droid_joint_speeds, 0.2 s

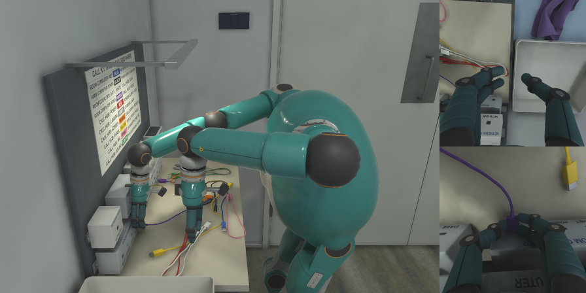R joints 103 -8 -65 19 76 -81 -44, 555 147 48, 7 4 -100, -2 100 3, 14, tips 0 -16 145, 12 15 146, -12 15 147. L joints 97 107 -80 125 104 -81 -51, 361 377 183, 4 0 -100, 1 100 0, 28, tips 0 23 145, 12 -22 147, -12 -22 147. Torso joints 461. Base. Camera 284 1058 682, 1 -93 -38, -100 -1 -1

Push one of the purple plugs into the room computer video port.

[-0.01, 0.02, 0.00, 0.06, -0.01, -0.01, 0.03, 0.88, 0.000, -0.174, 0.100, 0.000, 0.142, 0.069, 0.000, 0.147, 0.071, 0.00, 0.00, 0.00, 0.00, 0.00, 0.00, 0.00, 0.78, 0.000, 0.000, 0.000, 0.000, 0.000, 0.000, 0.000, 0.000, 0.000, 0.000, 0.000, 0.000, 0.00]
